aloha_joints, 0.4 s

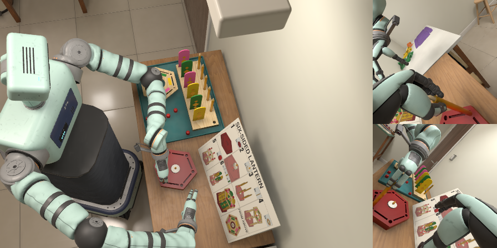R joints 101 47 -127 57 -142 -73 -87, 584 -162 200, -3 32 -95, 7 94 32, 81, tips 13 -10 103, 18 89 104, 3 90 105. L joints 61 24 -54 99 73 -82 39, 457 -68 148, 2 0 -100, -50 87 -1, 7, tips 13 -27 104, 20 -47 105, 6 -46 106. Torso joints 269. Base. Camera 601 -368 1439, -7 38 -92, 97 23 2
[1.069, 0.415, -0.942, 1.733, 1.280, -1.424, 0.678, 0.08, 0.013, -0.027, 0.104, 0.020, -0.047, 0.105, 0.006, -0.046, 0.106, 1.754, 0.819, -2.225, 1.002, -2.470, -1.272, -1.517, 1.00, 0.013, -0.010, 0.103, 0.018, 0.089, 0.104, 0.003, 0.090, 0.105, 0.269, 0.000, 0.000, 0.000]

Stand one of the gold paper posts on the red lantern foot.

[1.062, 0.403, -0.945, 1.706, 1.265, -1.403, 0.654, 0.04, 0.013, -0.030, 0.104, 0.020, -0.047, 0.105, 0.006, -0.045, 0.105, 1.755, 0.819, -2.225, 1.003, -2.470, -1.271, -1.517, 1.00, 0.013, -0.010, 0.103, 0.018, 0.089, 0.104, 0.003, 0.090, 0.105, 0.269, 0.000, 0.000, 0.000]
